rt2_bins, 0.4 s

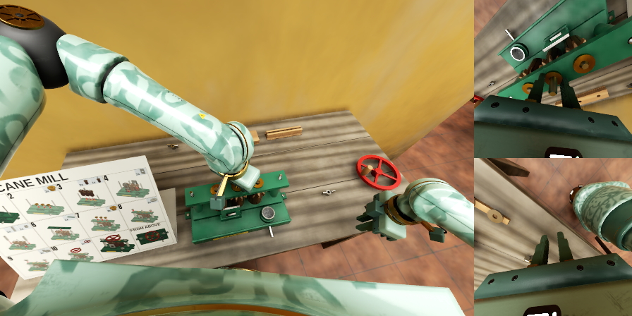R 300 -358 57, 4 13 -99, -93 36 1, 19. L 353 16 165, 16 -8 -98, 49 87 0, 31. Base. Camera 124 4 622, 57 4 -82, 6 -100 0

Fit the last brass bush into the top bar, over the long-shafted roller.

0 133 122 129 128 128 132 159 128 128 128 128 128 128 204 128 128 128
